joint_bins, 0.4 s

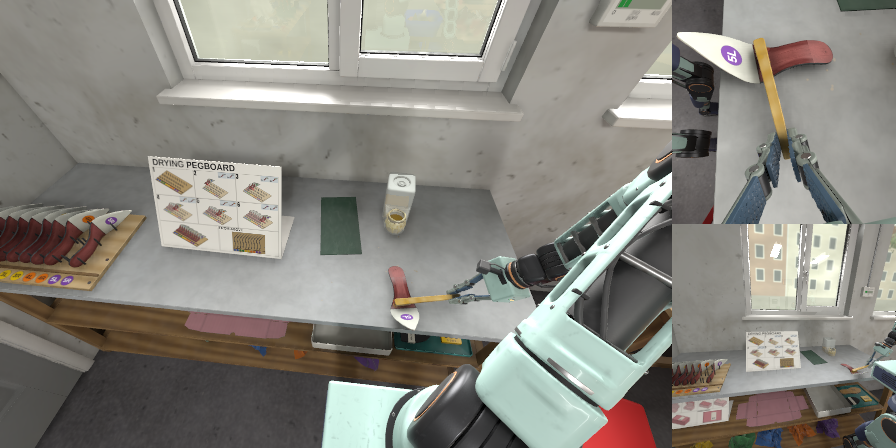R joints 44 48 4 115 39 35 0, 389 -158 44, 13 43 -89, 96 17 22, 13. Torso joints 408. Base. Head 6 49. Camera -3 142 762, 66 7 -75, 10 -99 0

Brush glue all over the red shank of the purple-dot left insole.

129 129 131 133 131 122 124 17 128 128 128 128 128 128
